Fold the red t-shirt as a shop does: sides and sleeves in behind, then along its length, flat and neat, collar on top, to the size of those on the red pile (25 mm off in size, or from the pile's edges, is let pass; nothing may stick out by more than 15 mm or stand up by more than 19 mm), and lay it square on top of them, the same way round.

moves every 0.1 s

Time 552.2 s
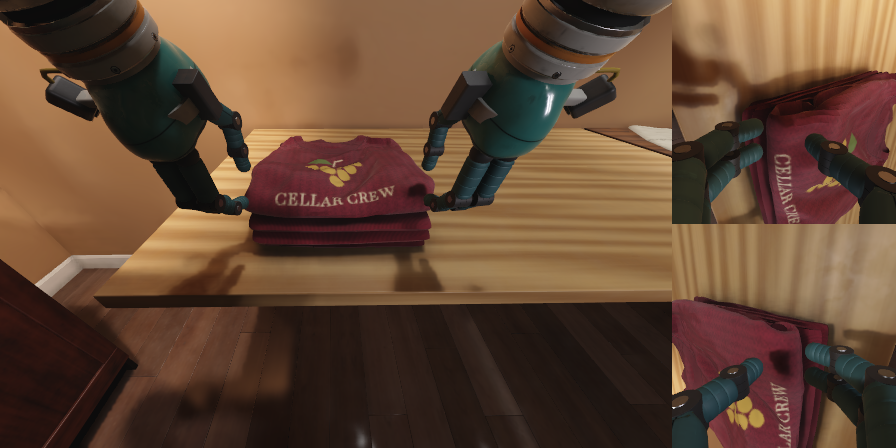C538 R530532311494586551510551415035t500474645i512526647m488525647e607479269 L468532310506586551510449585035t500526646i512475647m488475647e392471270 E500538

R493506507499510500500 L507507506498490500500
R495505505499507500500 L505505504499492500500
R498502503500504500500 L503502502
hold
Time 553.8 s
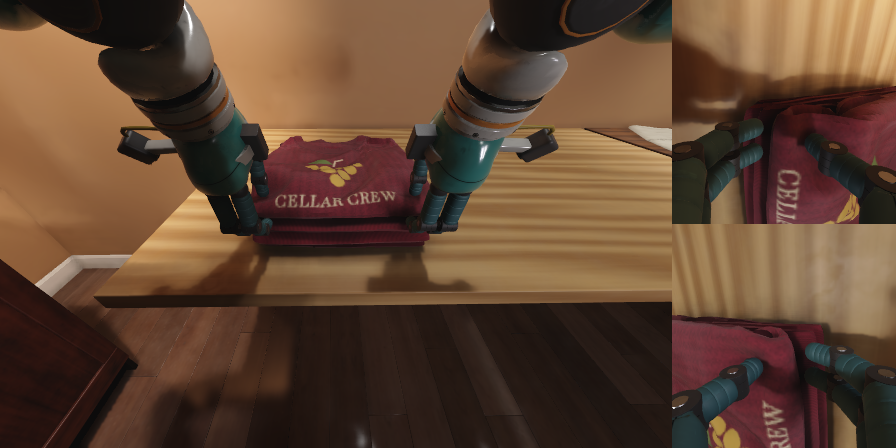C538 R528542313500588547500547412035t500474645i512526647m488525647e601485271 L472542312500588547500453588035t500526646i512475647m488475647e399479274 E500538

hold
hold
R500500501499500500500t500504500i500495500m500494499 L500501501499500500500t500495500i500505500m500506500
R500501501498500500500 L500501501498500500500
R500501502498500500500t500504500i500495500m500494500 L500501502t500495500i500505500
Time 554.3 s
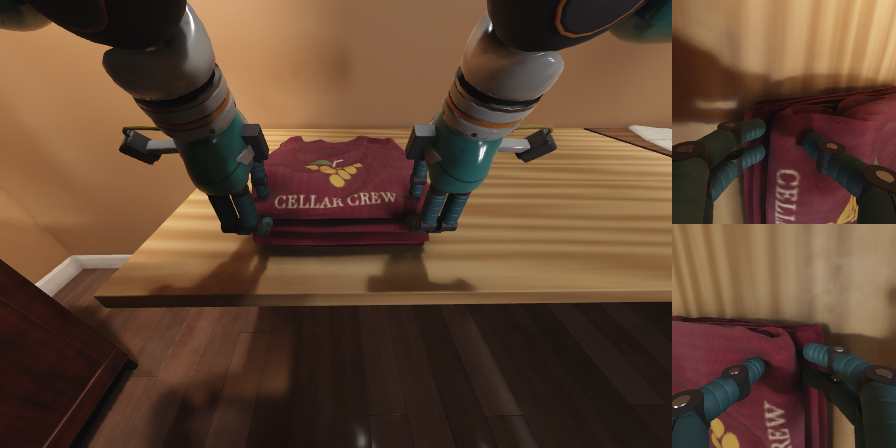C538 R528542313500589546500546411029t500476645i512523647m488521646e601485272 L472543312500589546500454589028t500523646i512478647m488478647e400479274 E500538

R500501502t500504500i500495500m500495500 L500501502499500500500t500495500i500506500m500506500
R500501502499500500500t500504500i500495500m500496500 L500501502498500500500t500495500i500505500m500506500
R500501501498500500500t500504500i500495500m500495500 L500501502t500495500i500506500m500506500
R500501501498500500500t500504500i500495500m500495500 L500501501498500500500t500495500i500506500m500506500e501496502
